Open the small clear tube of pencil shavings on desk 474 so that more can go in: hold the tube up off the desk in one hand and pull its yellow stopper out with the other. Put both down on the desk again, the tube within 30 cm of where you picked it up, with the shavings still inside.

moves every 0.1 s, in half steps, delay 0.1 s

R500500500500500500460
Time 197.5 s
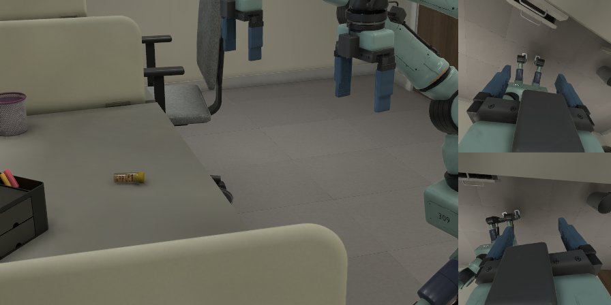C522 R505609662500600500448500586094e570587666 L556608569500600500448500585094e623582572

R489506496498502504460
R471518489497508510460
R444534480496514518485
R417552471494518525500
R398566462493520530500
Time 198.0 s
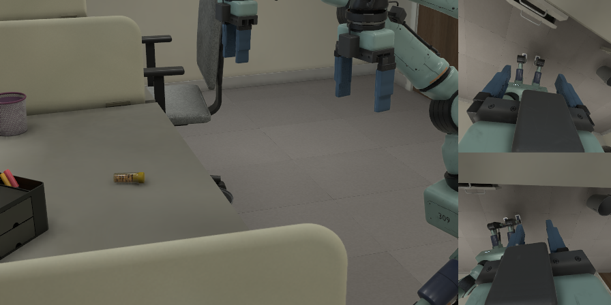C522 R499612660494600499452498588046e570587666 L556608569500600500448500585094e623582572

R387572461490522533500
R384574461491524535500
R382576462490524536500
R382580462491524535500
R384580463490524536500
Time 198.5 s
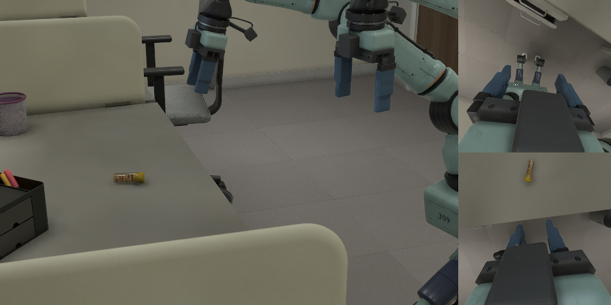C522 R477627652472596496468495594046e566592663 L556608569500600500448500585094e623582572

R386584464491524535500
R388584465491526535500
R390588466491524535500
R393590469490524536500
R402594474490524536500
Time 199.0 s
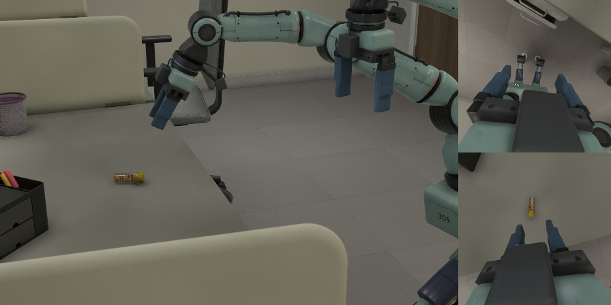C522 R455644645450586497485495599046e558602659 L556608569500600500448500585094e623582572

R411594480491524535500
R431584485493522533500
R451568489494520528500
R472544496494514522500
hold
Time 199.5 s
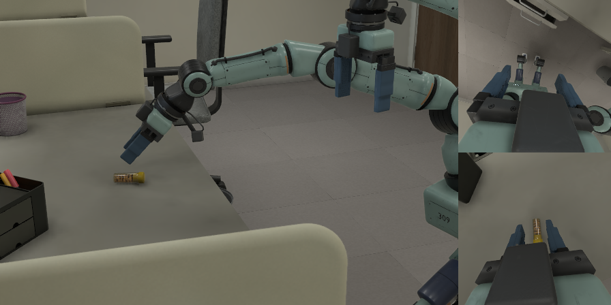C522 R440661642432574502502499600046e553613654 L556608569500600500448500585094e623582572

hold
hold
hold
R499502498
R493514500
R488530501500502500500
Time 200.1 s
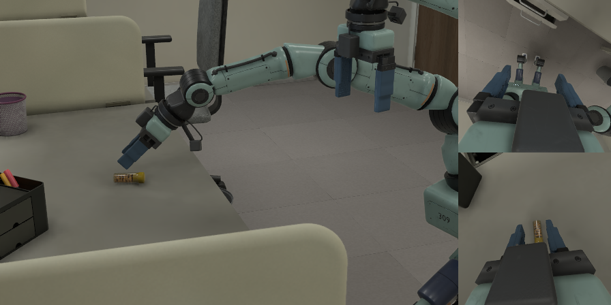C522 R439663642429571502504500600046e554613653 L556608569500600500448500585094e623582572

R485542504
R487546503
R490540503500502500500
R491536502
R493526500
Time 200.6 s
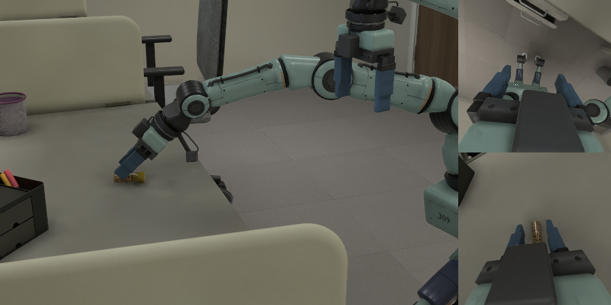C522 R436670642429571503505500600046e551619652 L556608569500600500448500585094e623582572

R494520502
hold
hold
hold
R499500498500500500460
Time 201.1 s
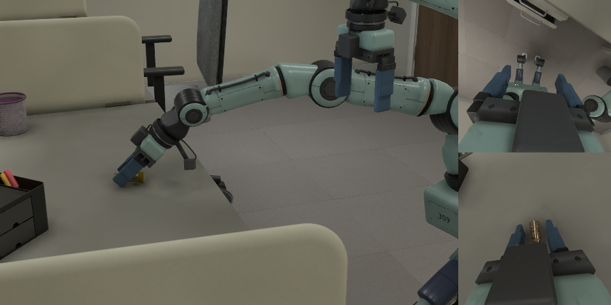C522 R435674642429571504505500600046e550623652 L556608569500600500448500585094e623582572

R500500500500500500460
R500500500500500500460
R500500500500500500490
R500500500500500500490
R500500500500500500490
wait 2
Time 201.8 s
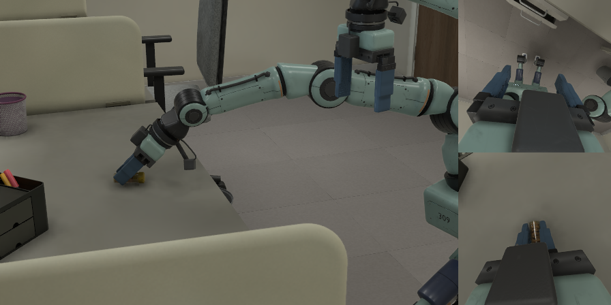C522 R435674642429571503505500600022e550623652 L556608569500600500448500585094e623582572

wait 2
R503490498 L485508504499506506460
R508478494 L469518509500512513460
R518468484496504495500 L454526513499520521462
R529466478489510489500 L445528514501526527500
R538468471481516482500 L444530515500530530500
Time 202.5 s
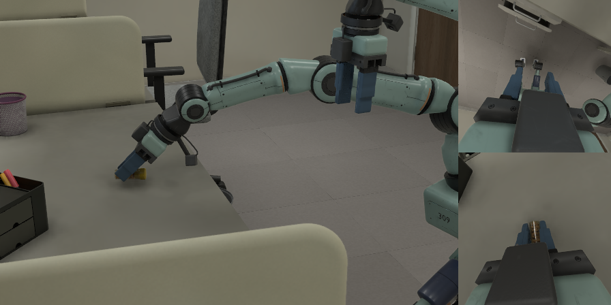C522 R437670641430571503506501600022e551621651 L551611570493600500454497589048e624581571

R543472467475520477500 L442530517500532533500
R548478463472522474500 L441530518500532533500
R548480461470524470500 L441528518500532533500
R550482459470524470500 L441530518500530533500
R550486459470524470500 L442528520500530533500
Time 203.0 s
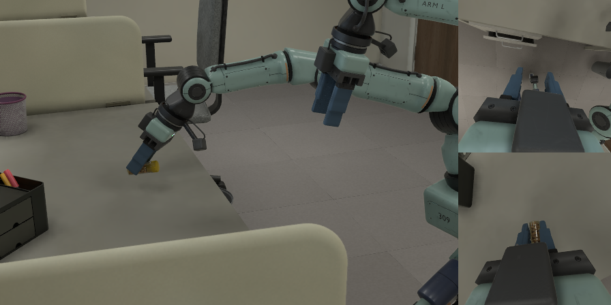C522 R446665634443582499522517596022e552617650 L539617574472596504476489597048e628579568

R552488460470524470500 L442528520500530533500
R553488457470524470500 L443528521500532533500
R551488458470524470500 L442528520500532533500
R551488458471524472500 L443528521498532534500
R552488460471524472500 L443528521498530534500
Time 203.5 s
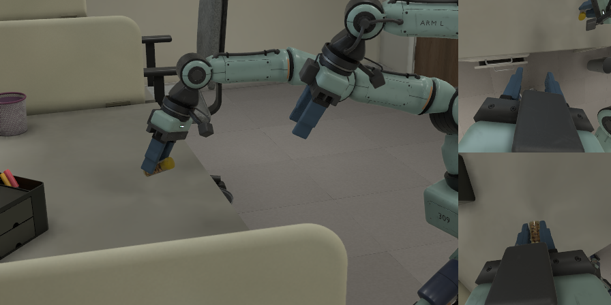C522 R456663625460591489542530586022e552620648 L527623578453587512501486599048e630580565

R553488457468524472500 L444528523500530533500
R553488457468524472500 L444528523500530533500
R551490455470524470500 L444528523499532531500
R553490457470524470500 L444528523499532531500
R551488455470524470500 L445526524500532533500
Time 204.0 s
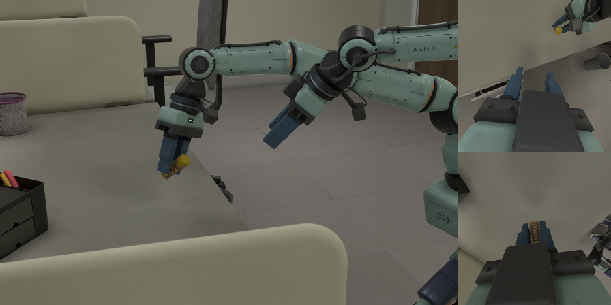C522 R466660617475593474562536569022e553616649 L516629583438575524525490596048e627583561

R551488455471524472500 L445526524500532533500
R550488457471524472500 L448526525500532533500
R550488457471524472500 L448524525500530533500
R550488457468524472500 L450524526500530533500
R551488455468524472500 L449524529500530533500
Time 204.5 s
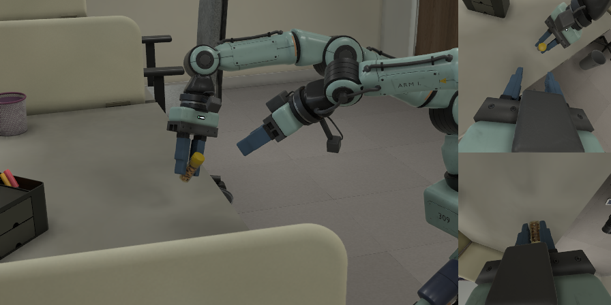C522 R476658608487590458580534550022e556608652 L505634588430560539547498588048e621592555

R550488457469524473500 L451524528500530533500
R547488459473520475500 L457520526499528528500
R540490464479516479500 L465516520501522524500
R527494476486512485500 L478510514499514516500
hold
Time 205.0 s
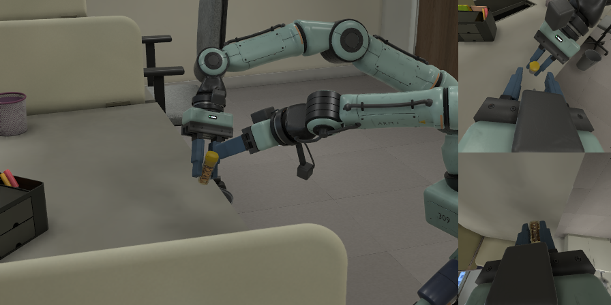C522 R485656600495582443591527531022e559601656 L496638593428546552562509578048e613607549

hold
L500500500
hold
R500500500
L490504507500500500496
L477512520499500498500
L466518528
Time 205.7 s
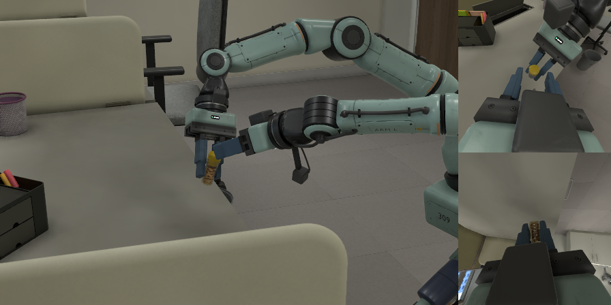C522 R487656599495581442592526528022e560600657 L495639594428544553563511577048e611609549

L468518527497500500500
L475514520497500500500
L481508512
L489506506
hold
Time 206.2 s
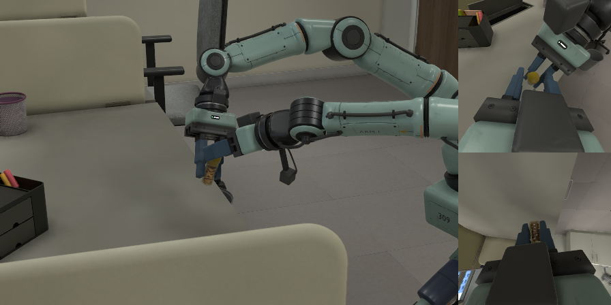C522 R487656599495581442592526528022e560600657 L490642598428546553564512576044e606613555

L498502501
hold
L500500500500500500460
L500500500500500500460
L500500500500500500468
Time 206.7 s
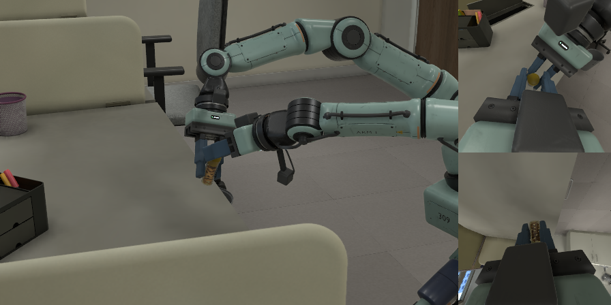C522 R487656599495581442592526529022e560600657 L489642598428546553563512576027e605614556

R500500500500500500500
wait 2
L503492500
L504486499
L509478498
L509472498
L512464499
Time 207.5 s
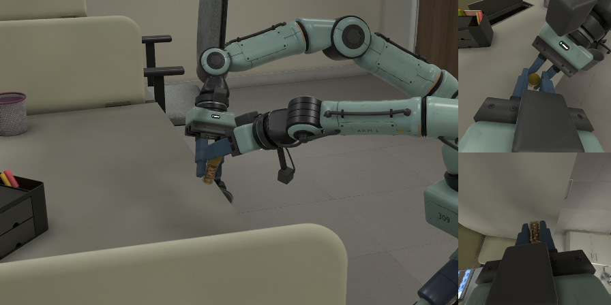C522 R487655598495581441592526529022e560599657 L489641598428546552563512576027e606613556

L512460499
L514452499
L516448498
L516440498
L518436497
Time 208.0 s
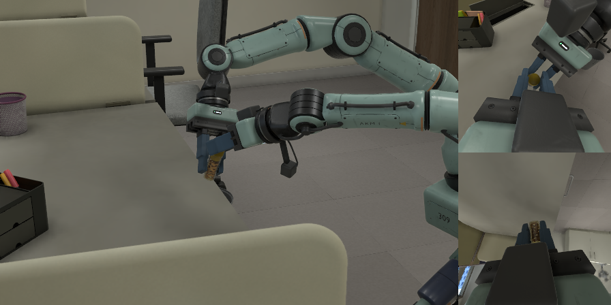C522 R488652597496579439592527530023e561598657 L491639598429548552563512576027e607611556

L512474493
hold
hold
L498498501
hold
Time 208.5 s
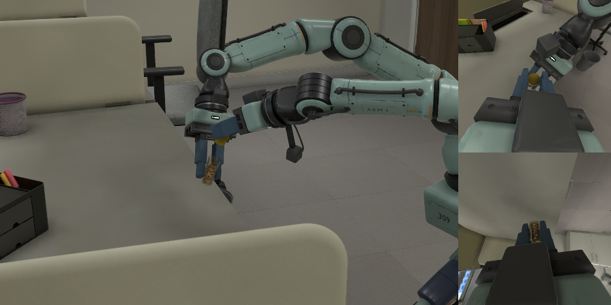C522 R487656599495581442592526529022e560600657 L493630597428546553564512576027e609607555

hold
hold
R491500512498504497500 L497512487499494496500
R480502523495510494500 L495526471498488491500
R471508535493518488500 L489550450499482486500
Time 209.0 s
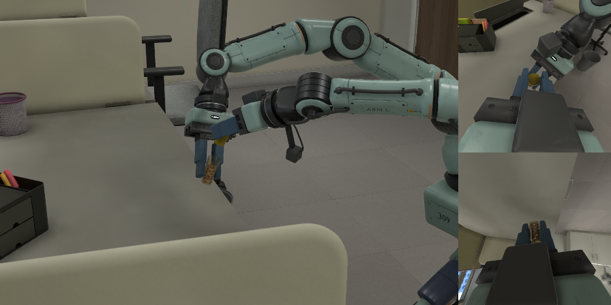C522 R486656599495581441593526528022e560600657 L493631596428547552563511577027e609607556

R466514538491524485500 L487570437498478481500
R468524537490526480500 L485586428497474480500
R470530536488526481500 L488596429497474480500
R475540530488526481500 L488604436497472480500
R480546523488528481500 L492610443497472477500
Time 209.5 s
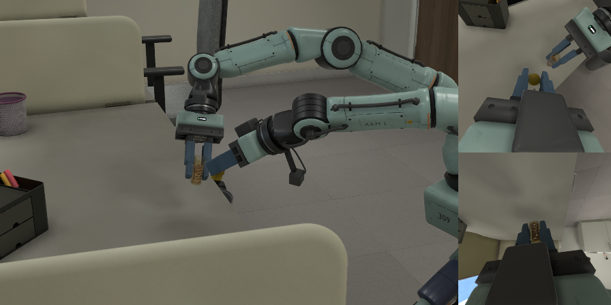C522 R480660607495577437598516511022e556606659 L490646584427556539551505586027e608609556

R487552515490528480500 L494610456497472477500
R489554511491528482500 L497604470496474478500
R494550505492524483500 L498584481497476482500
R497544502492520486500 L501562489498480484500
R498534501 L501540494
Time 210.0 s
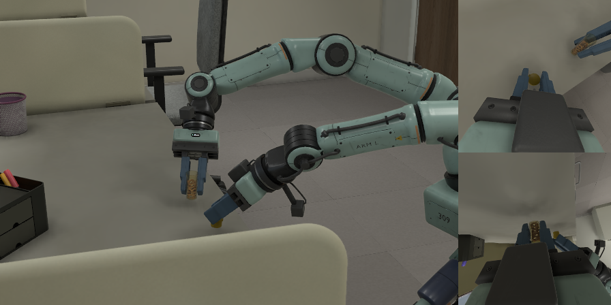C522 R477670609492574433600503492022e554610662 L489666576431567525535501594027e604614559

R498524501 L500526497
R500514500 L500516500
R500510500 L500508500
hold
L500502500
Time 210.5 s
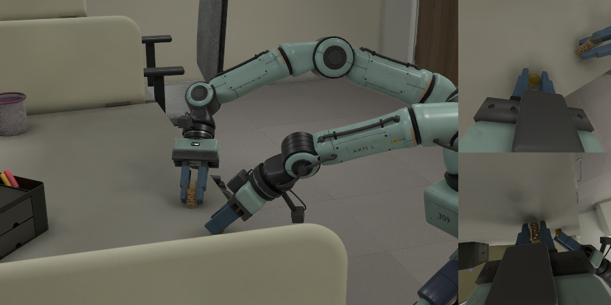C522 R477674610491572431599500488022e553611663 L489671576432570522531500595027e603615561

hold
hold
R500504500502500499523 L500502500500500500522
hold
hold
hold
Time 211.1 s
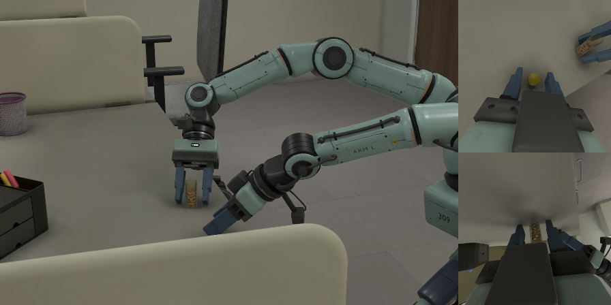C522 R477674610492573432599500488045e553612663 L489671576432570522531500595049e603615561

R501490504 L504492499
R502478509 L510478497
R502456519 L520456493
R503436530 L530436490
R505420539 L537422489
R506412544 L543416487
